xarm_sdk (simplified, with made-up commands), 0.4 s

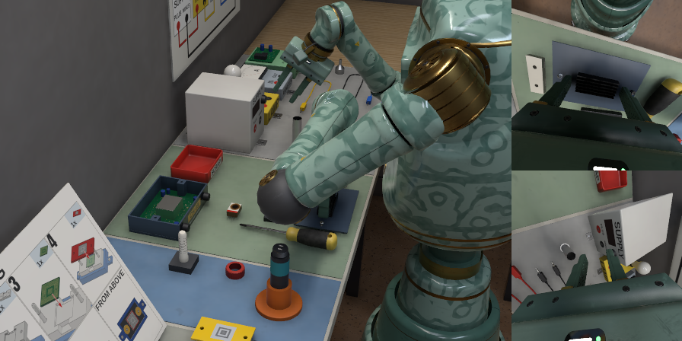R 416 -244 144, 50 0 -87, 87 -2 50, 35. L 263 -7 26, 1 0 -100, -1 100 0, 88. Base. Camera 55 1294 900, 23 -82 -52, -96 -27 1
right.set_servo_cartesian([415.6, -244.1, 144.1, 150.2, -0.4, 88.8])
right.set_gripper_position(269)
left.set_servo_cartesian([262.8, -7.4, 26.1, 180.0, 0.4, -179.3])
left.set_gripper_position(681)
base.move(0.0, 0.0, 0.0)

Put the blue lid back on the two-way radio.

right.set_servo_cartesian([415.7, -244.2, 144.0, 150.2, -0.4, 88.8])
left.set_servo_cartesian([261.9, -7.9, 23.3, 180.0, 0.5, -179.3])
left.set_gripper_position(372)
base.move(0.0, 0.1, 0.0)
